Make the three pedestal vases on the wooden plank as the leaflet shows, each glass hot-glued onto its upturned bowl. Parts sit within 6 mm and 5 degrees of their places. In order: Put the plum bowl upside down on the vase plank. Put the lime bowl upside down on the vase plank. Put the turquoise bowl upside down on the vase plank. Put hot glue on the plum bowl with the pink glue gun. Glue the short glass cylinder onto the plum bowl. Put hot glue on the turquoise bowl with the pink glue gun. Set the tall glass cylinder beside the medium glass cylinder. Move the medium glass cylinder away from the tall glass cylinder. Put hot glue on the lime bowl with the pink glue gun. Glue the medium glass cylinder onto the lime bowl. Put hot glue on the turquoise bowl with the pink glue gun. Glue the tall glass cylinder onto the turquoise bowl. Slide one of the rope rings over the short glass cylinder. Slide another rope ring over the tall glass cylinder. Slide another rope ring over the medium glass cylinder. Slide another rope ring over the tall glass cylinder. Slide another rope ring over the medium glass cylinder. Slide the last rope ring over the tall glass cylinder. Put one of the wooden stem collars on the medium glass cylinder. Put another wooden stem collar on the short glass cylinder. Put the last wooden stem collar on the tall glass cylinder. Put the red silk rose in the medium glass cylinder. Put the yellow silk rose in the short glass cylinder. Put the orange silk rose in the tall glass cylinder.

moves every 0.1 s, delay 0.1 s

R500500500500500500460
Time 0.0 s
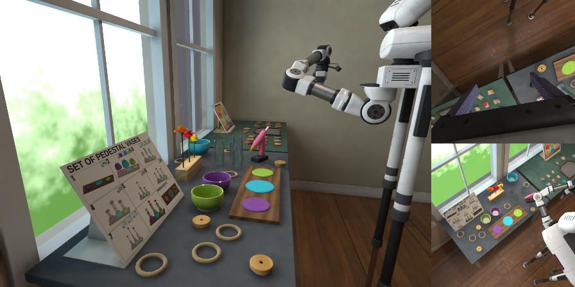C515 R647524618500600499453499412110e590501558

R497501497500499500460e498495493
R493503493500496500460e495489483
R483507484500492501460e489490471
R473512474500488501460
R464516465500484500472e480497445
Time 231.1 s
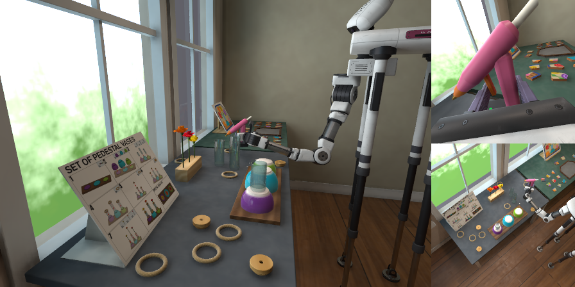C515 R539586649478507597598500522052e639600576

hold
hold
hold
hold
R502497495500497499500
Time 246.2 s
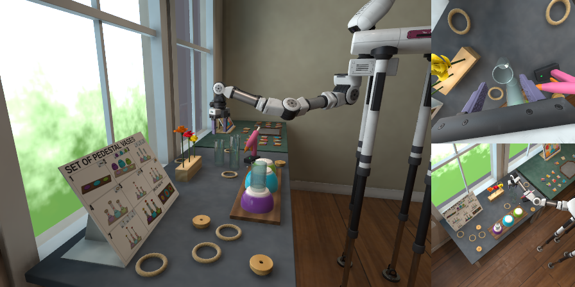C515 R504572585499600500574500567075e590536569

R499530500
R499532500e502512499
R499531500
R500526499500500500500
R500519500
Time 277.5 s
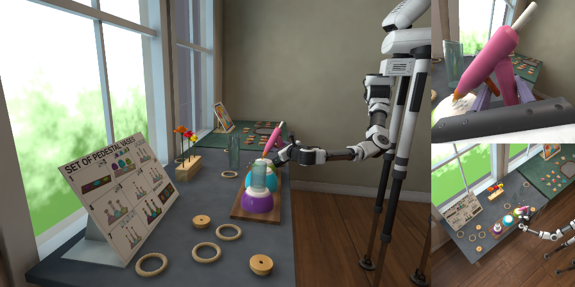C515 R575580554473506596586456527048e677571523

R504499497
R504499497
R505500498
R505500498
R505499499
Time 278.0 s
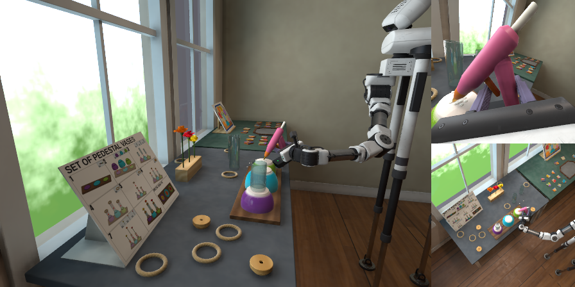C515 R577580552473506596586456527048e679571522

R505499499
R505499499
R505499500
R505499501
R505500501
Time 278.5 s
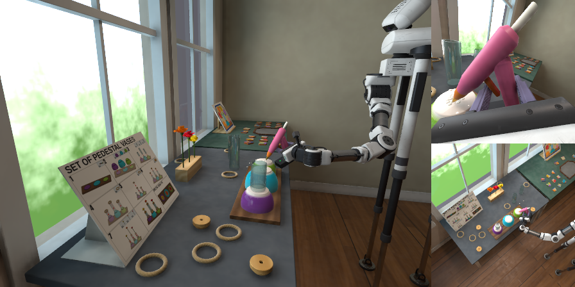C515 R579580552473506596586456527048e681572522

R505500502
R504499503
R504499503
R504499503
R504500504
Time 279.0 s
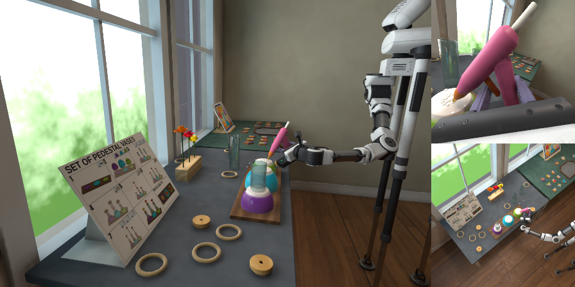C515 R581580553473506596586456527048e684573522

R503500504
R502499504
R502499504
R501499505
R501499505
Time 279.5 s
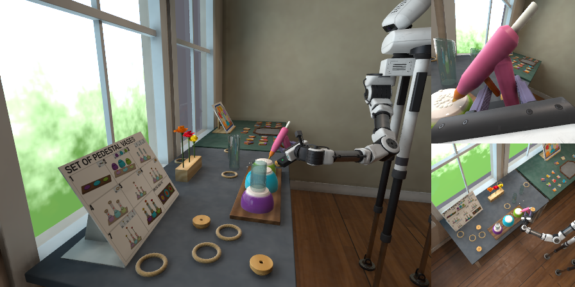C515 R583580555473506596586456527048e686575523

R500499505
R500500505
R500500504
R500499503
hold
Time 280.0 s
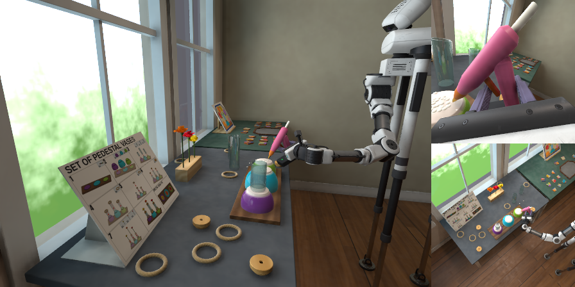C515 R583580557473506596586456527048e687576523

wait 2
R500500500500500500503
R499500501
R499500502
R498499503
R497499504
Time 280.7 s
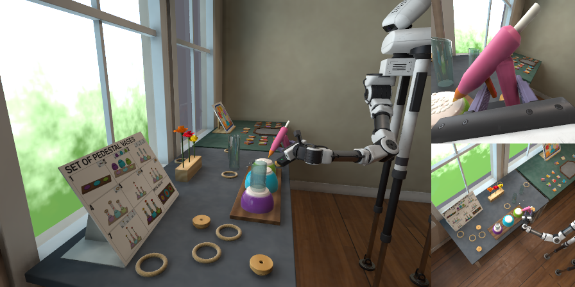C515 R583581558473506596586456527052e686576523

R496499505
R496499504
R496499503
R496496502
R496493504
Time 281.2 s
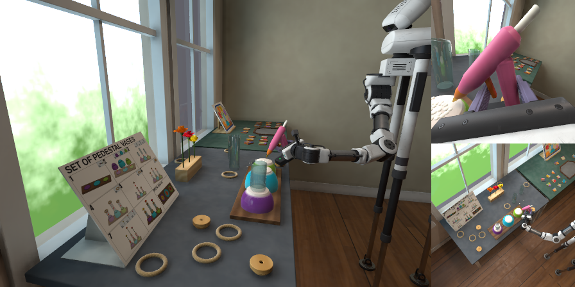C515 R580580560473506596586456527052e685576524

R497491512499501502500e498497498
R497492524499501504500e499501501
R497496544498501508500e500510509
R496502562497502511500e498518517
R496509578496503514500e494521523
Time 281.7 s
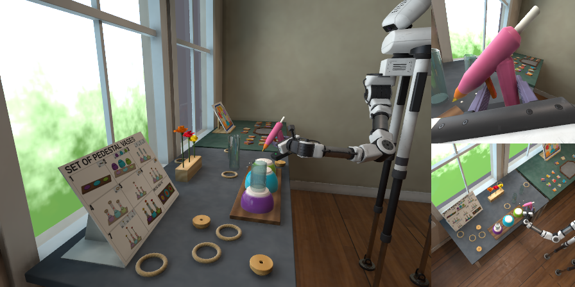C515 R578577574474507596589464527052e684577525

R496512585496503516500e490521527
R496514588496503516500e487519529
R496516585497503516500e484516530
R496520572497503513500e485514528
R497525555498502510500e489512525
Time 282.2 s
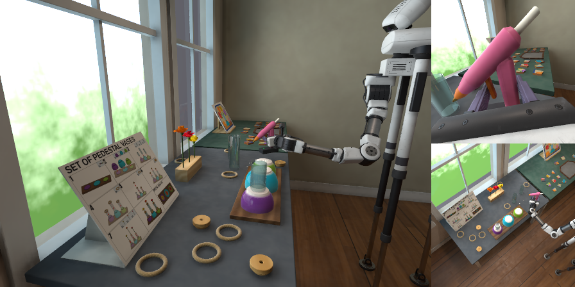C515 R576584617478507597597492523052e678587539

R498526532499501506500
R499525515499500503500
R499519503
R500513501
R500509500500500500500
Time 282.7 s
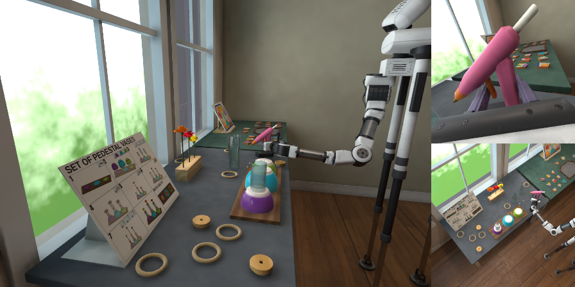C515 R575595629478507597598500522052e675591548

R500508500
hold
R499504500
hold
hold
R500502500499500500517
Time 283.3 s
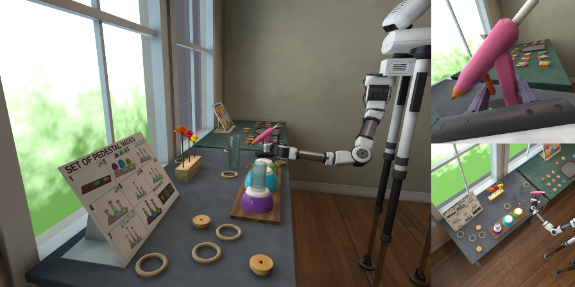C515 R575597630479507597598500521052e675592549

hold
R500502500500500500500
hold
hold
hold
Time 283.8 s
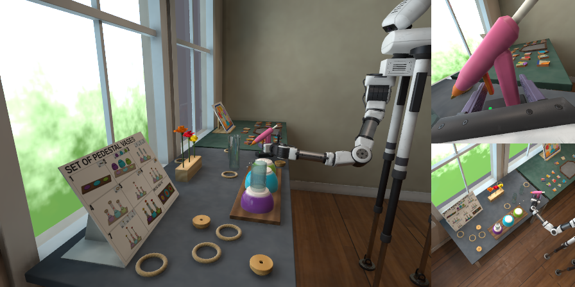C515 R575598630478507597598500522069e675592549

R500500498
R503499487
R504496473499500499500
R497486459493498496500e503484473
R486473452486496493500e492467459
R470463455477492488500e475452460
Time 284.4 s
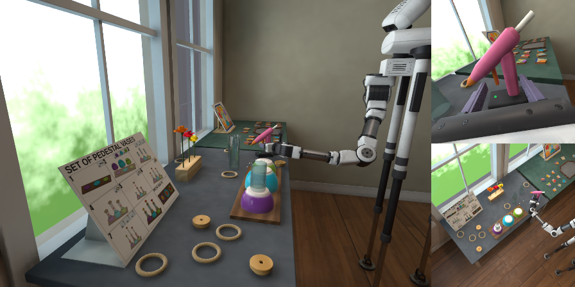C515 R575594617477514596597498524069e677590544

R456458465470489484500e456446476
R441461480466486482500e437434493
R431469492466483483500
R430475508467483485500
R434479521469483487500
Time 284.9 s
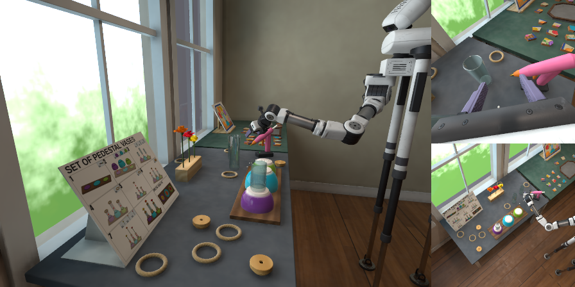C515 R547576603470568567587490549069e652559534

R442483527474485490500e442430569
R453487525480488494500e459447571
R468492517487492497500e475467558
R485497509494496499500e489486531
Re497497508
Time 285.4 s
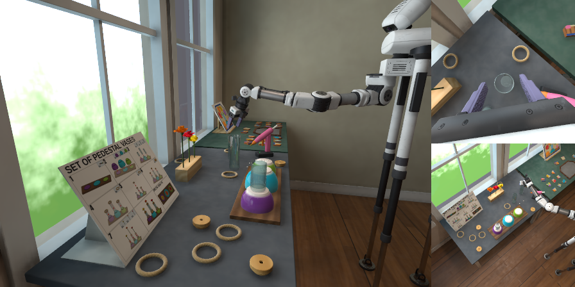C515 R523569614472591532574499567069e625527564

R499502499
hold
hold
hold
hold
R500501499
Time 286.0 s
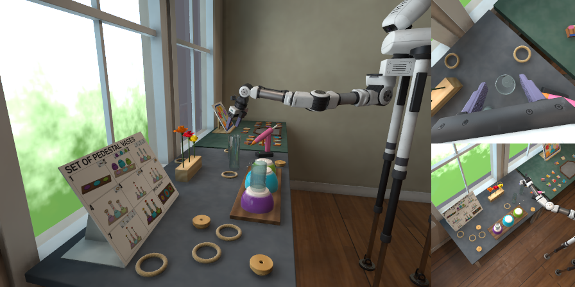C515 R523569614471591531574500567069e625526567

hold
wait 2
R501507500500500500507
R500515500
R500525499
R500530500
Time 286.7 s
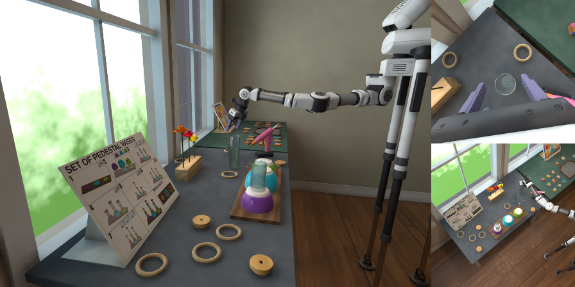C515 R523574614471591531574500567076e625528566

R500533499
R500533499e500513502
R500527500
R500519500
R500510500
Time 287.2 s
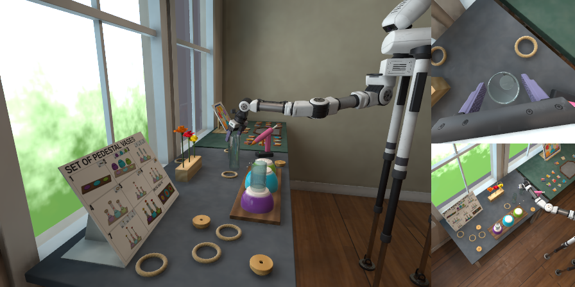C515 R523589614471591531574500567076e626535567

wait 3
R500500500
R500500500500500500460
R500500500500500500460
R500500500500500500460
hold
hold
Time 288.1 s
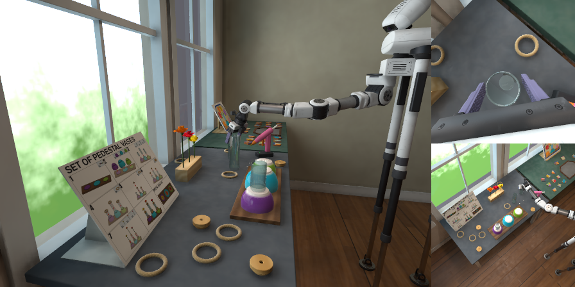C515 R523591614471591531574500567076e626536567

R500500500500500500460
R500500499500500500490
R500500499500500500490
R500498499500500500490
R500488500
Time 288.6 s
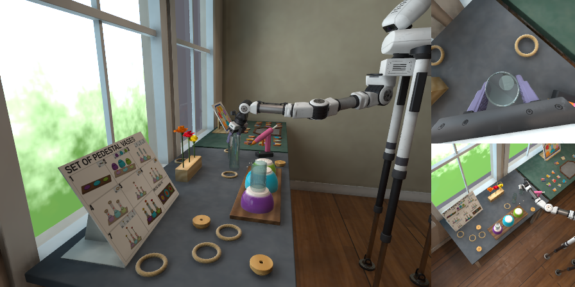C515 R523591613471590532574500567055e626536567

R502474497
R512457485500504500500
R523448469500507500500e512483457
R534451451500511500500e521486443
R541462437500513500500e527491439
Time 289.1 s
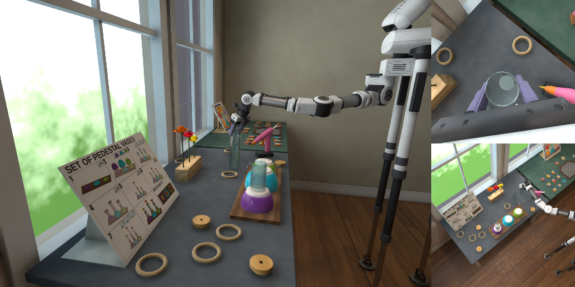C515 R528576607473591533577500564055e628531557

R542473428500513499500e535497441
R541481423500512499500e536500448
R537488420500508499500e535501455
R532495418500504500500e535504461
R524507425500502500500e530507471
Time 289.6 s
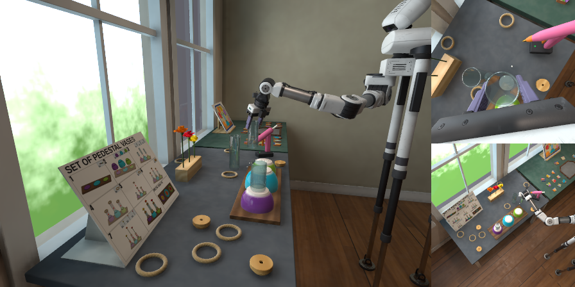C515 R548562571480591537588500548055e646529529

R517517438e524508480
R510522463
R504519484
R501513497
R500507499
